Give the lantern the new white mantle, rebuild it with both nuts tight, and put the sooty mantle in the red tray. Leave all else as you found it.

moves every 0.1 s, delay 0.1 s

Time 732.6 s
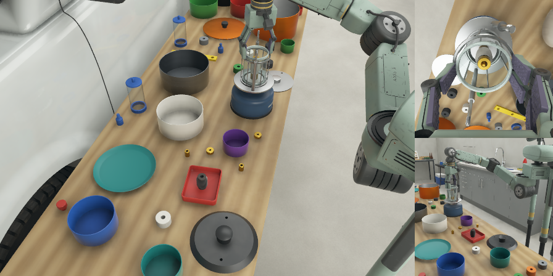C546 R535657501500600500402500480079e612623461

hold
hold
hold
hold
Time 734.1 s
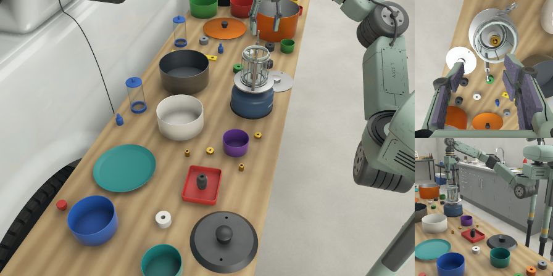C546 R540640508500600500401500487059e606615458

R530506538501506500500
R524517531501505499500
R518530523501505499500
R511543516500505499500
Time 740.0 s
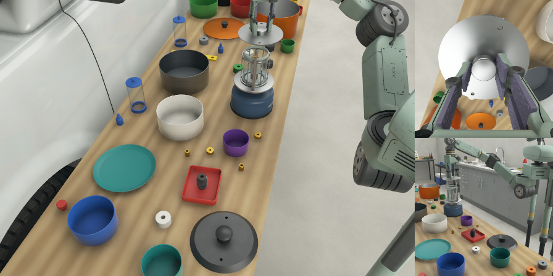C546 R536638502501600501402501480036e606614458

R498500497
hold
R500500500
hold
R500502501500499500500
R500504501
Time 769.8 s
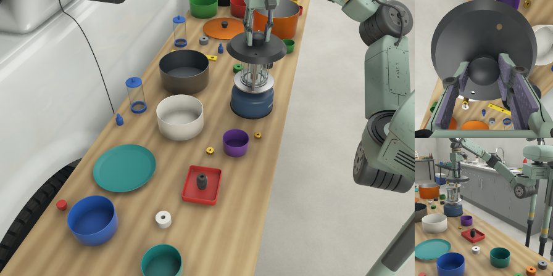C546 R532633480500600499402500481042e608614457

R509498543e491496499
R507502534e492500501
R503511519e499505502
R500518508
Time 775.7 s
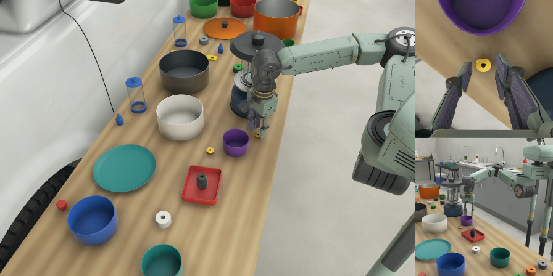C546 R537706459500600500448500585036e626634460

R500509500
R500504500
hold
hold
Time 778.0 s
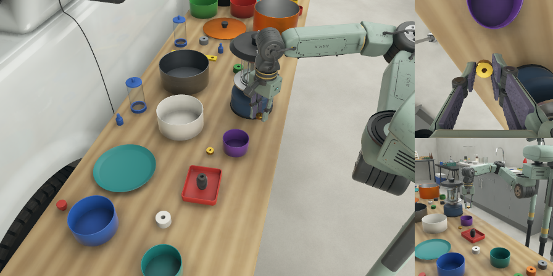C546 R537686460499600500428499569023e628628458

R500444506500481500500
R500445508500481500500
R500445510500481499500
R500446514500481499500
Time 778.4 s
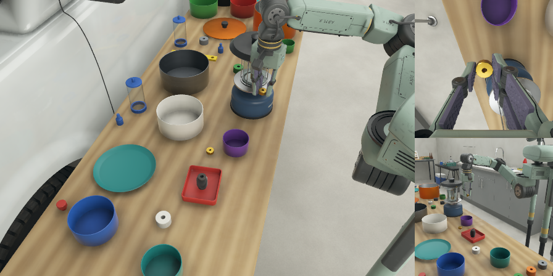C546 R537663463499600500412499548023e626622456

R500450518500481500500
R500456528500481500500
R501462538500481499500
R501471546501481499500
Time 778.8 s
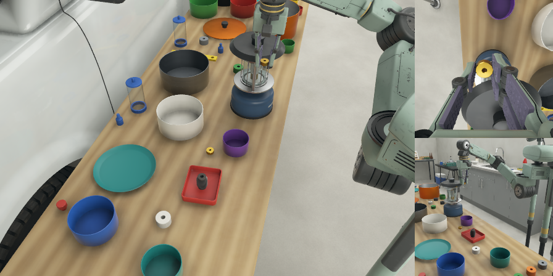C546 R537643472499600500403500522023e620618456

R501479551501481500500e478495504
R501488554501481500500e479493502
R501493557501481500500e476492501
R501498556502482500500e473495503
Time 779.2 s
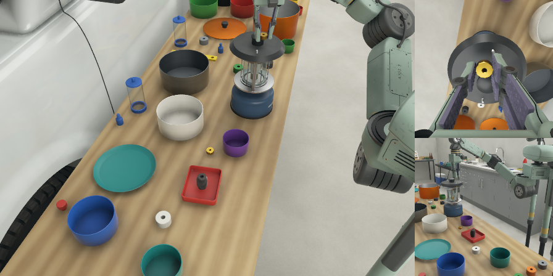C546 R537635492500600499400500495023e611616458

R501501554502483500500e471498503
R501504546502485500500e473500503
R501507535502488499500
R500511522502491499500
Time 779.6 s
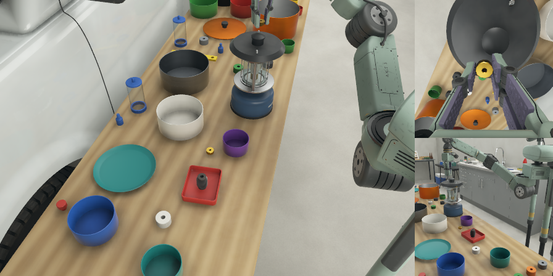C546 R537635510499600499403499475023e599615459

R500513510501494500500
R500509503
R501504501500499500500
R500501500
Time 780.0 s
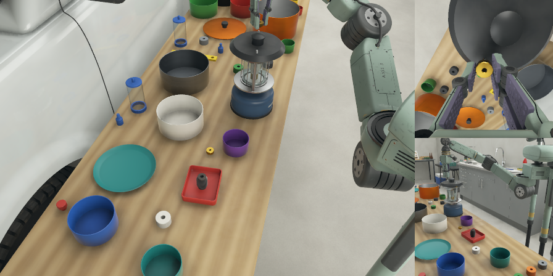C546 R538639516500600500406500465023e597617460

hold
hold
R499502500
R499504500
R499508501
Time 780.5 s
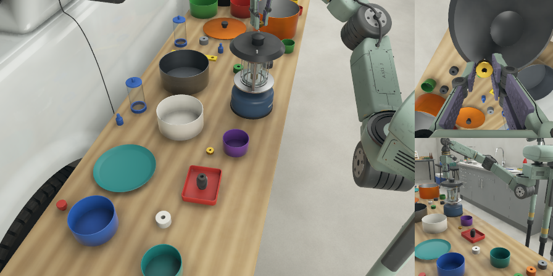C546 R537639516500600500406500465023e597617460

R500510501
R500511500
R500509499
R500506500
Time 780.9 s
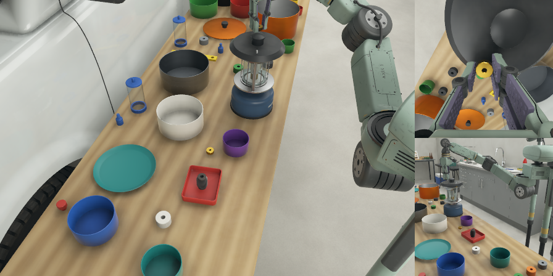C546 R537643516500600500406500465023e599619461

hold
hold
R500501500500522500508
R500501500500543500500
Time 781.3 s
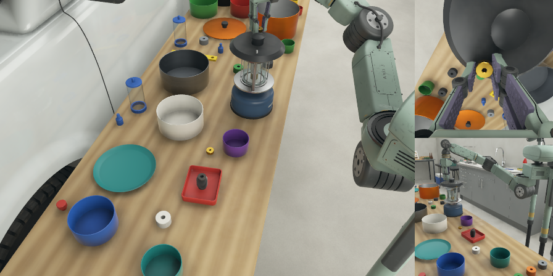C546 R537644516500600500406500465023e599620461

R500501500500554500500
R500501500500556500500
R500501500500555500500
R500501500500555500500
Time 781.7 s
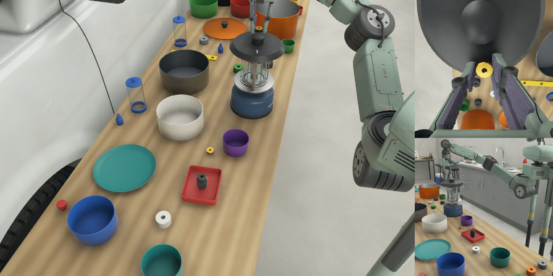C546 R537644516500600500405500532024e600618460

R500501500500556500500
R499501500500555500500
R499501500500556500500
R499501500500555500500
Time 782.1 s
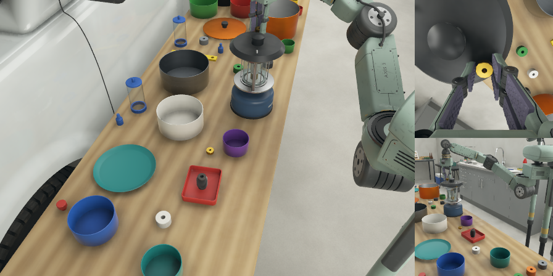C546 R537644515500600500455500589024e600616459

R500501500500555500500
R500501500500555500500
R500501500500555500500
R499501500500555500500
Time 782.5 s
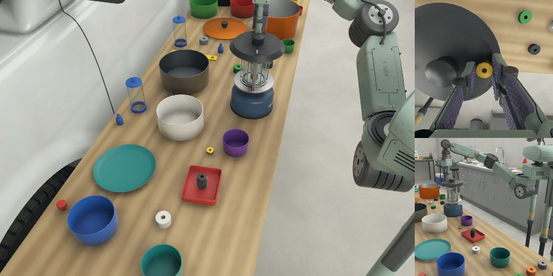C546 R537644515500600500531500595024e600613458

R499501500500556500500e500490494
R499501500500555500500e500495498
R500501500500555500500
R500501500500556500500e500500500
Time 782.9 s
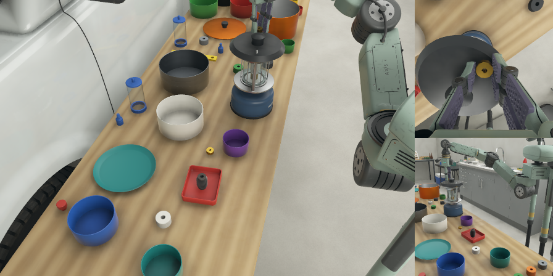C546 R537644515500600500588500547024e600610456

R500502500500555500500e500503501
R500502500500556500500
R500502500499555501500e500500500
R500502500500555500500
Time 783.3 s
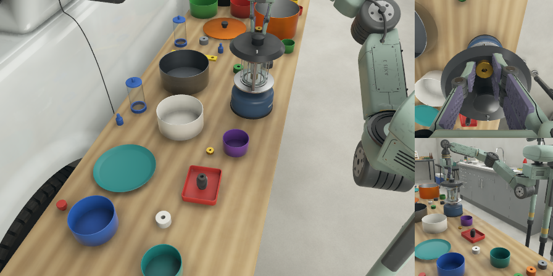C546 R537644516500600501595500469024e600610456

R500502500500556500500e501503502
R500501500500556500500
R500501500499556501500
R500501500499555500500
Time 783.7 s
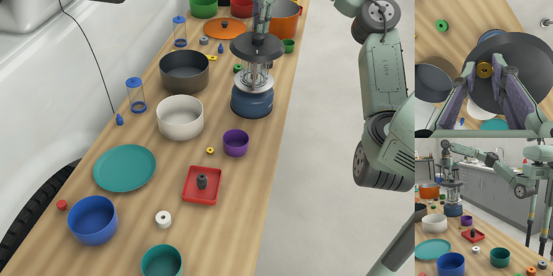C546 R537644516500600501546500411024e600610456

R500501500500555500500
R500502500500549500510
R499502500500511500500
R499501500500469500500
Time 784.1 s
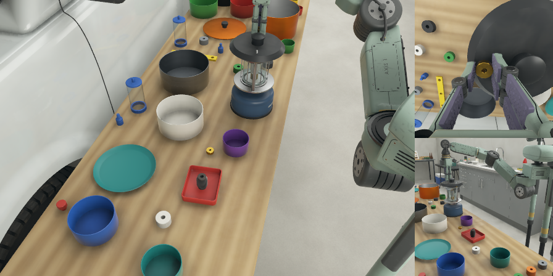C546 R537645516500600500474500404025e599608455

R500499500500445500500
R501499500500440500500
R500500500500440500500
R499501500500440500500
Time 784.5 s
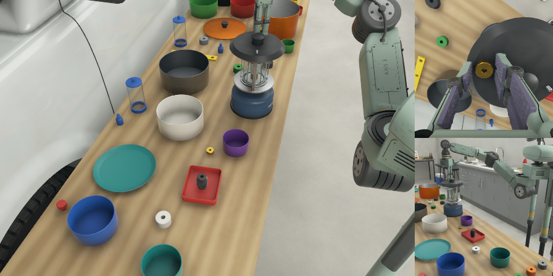C546 R537645516500600500531500405034e600610456

R500500500500440500500
R500500500501441500500
R500500499501440500500
R500500499500441500500
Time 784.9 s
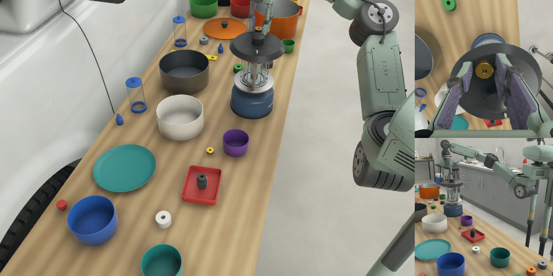C546 R537645516500600500592500460034e600613458

R500500500500441500500
R500500500500441500500
R500501500500440499500
R500500500500441499500
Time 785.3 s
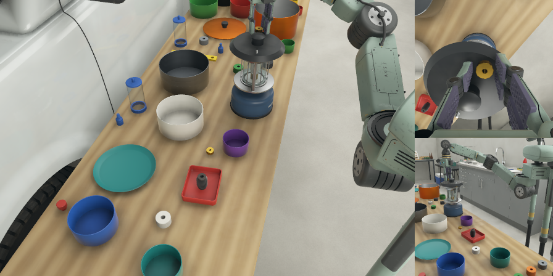C546 R537645516499600500595500531034e600616459

R500500500500442500500
R500500500500441500500
R501500500500440500500
R500500500500441500500
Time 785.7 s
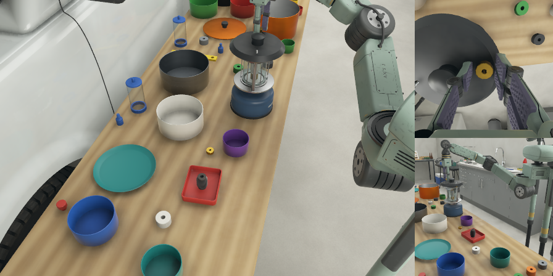C546 R537645516500600500531500595034e600618461

R500500500500441500500
R500501500500439500500
R500500500500440500500
R500500500500440500500
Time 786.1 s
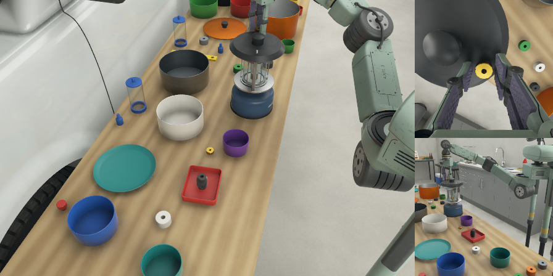C546 R537645516500600500450500587034e600620462

R500500500500442500500
R500500501500442500500
R500500501500440500500
R500500500500440500500
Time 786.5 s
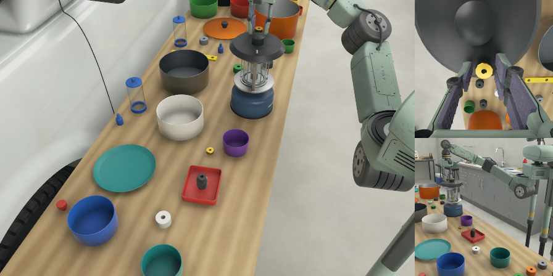C546 R537645516500600500402500521034e599622462

R500500500501440500500
R500500500501445500500
R500500500500464499500
R500500500500485499500
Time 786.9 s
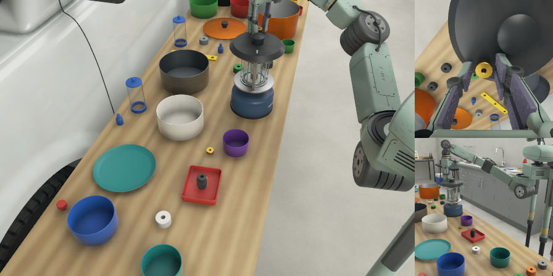C546 R537645516499600500418500443034e599623463

hold
hold
R500500500500523501488
R500500500500546501500
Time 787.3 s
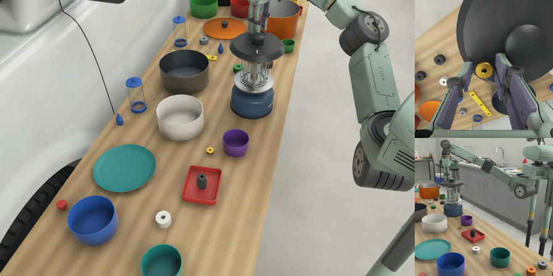C546 R537645516500600500426501433034e599623463

R501499500499558500500
R501499500499559500500
R500500500500560500500
R500500499500559500500
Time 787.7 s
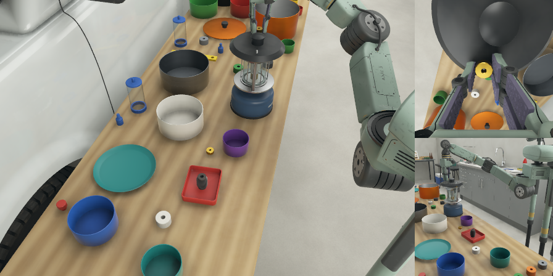C546 R537645516500600500400500498024e599622462

R500500499500560500500
R500500499500560500500
R500500500500560500500
R500500500499559500500
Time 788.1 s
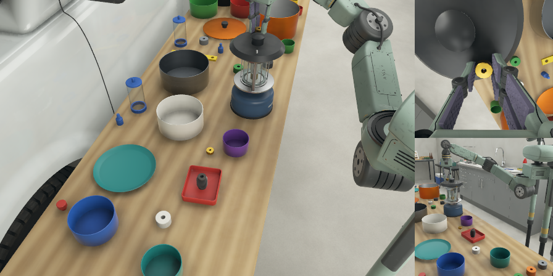C546 R537645516500600500432500573024e600621462

R500500500500560500500
R499500500500558500500
R499500500500559500500
R499500500500560500500
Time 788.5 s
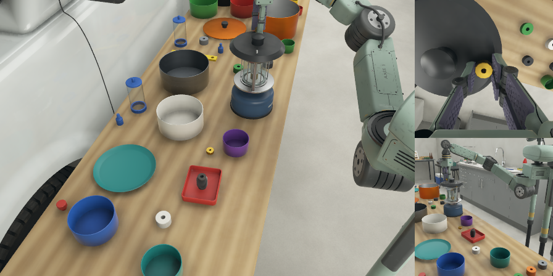C546 R537645516500600500507500600024e600619461

R499500500500559500500
R499500500500558500500
R499500500500559500500
R499500501500560500500
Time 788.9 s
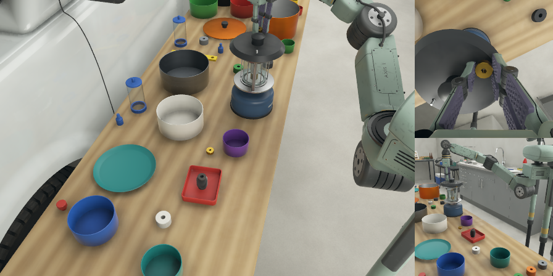C546 R537645516500600500579500562024e600616459

R499500501500559500500
R499500501500560500500
R500500501500560500500
R500500501500559500500
